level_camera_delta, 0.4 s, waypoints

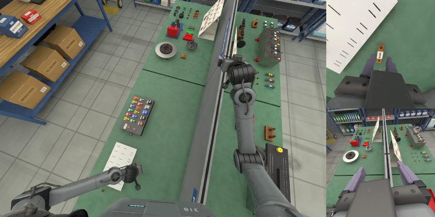R 343 463 450, 23 49 84, 97 -9 -22, 94. L -182 924 -107, 0 100 0, 97 0 24, 35. Base. Camera 974, 0 93 36, 100 0 0

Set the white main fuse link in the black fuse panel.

R500500500 L498536499500496500492 B500500500
